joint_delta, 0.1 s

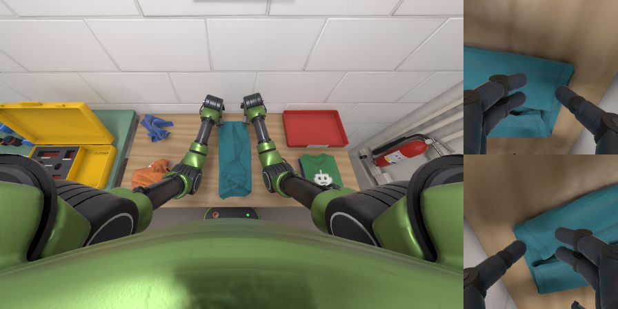R joints -14 22 81 -11 -64 -155, 653 -81 78, 0 9 -100, -99 12 1, 30, tips 0 -24 145, 12 23 147, -12 23 147. L joints -16 21 81 -12 -64 -154, 645 69 73, 0 -10 -100, 99 12 -1, 30, tips 0 24 146, 12 -23 146, -12 -23 147. Torso joints 657. Base. Head 0 66. Camera 94 0 839, 40 0 -92, 0 -100 0

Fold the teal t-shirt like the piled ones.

R487512443506550514499t500500500i500500500m500500500 L502516445510547503499t500500499i500500500m500500500 B500500500
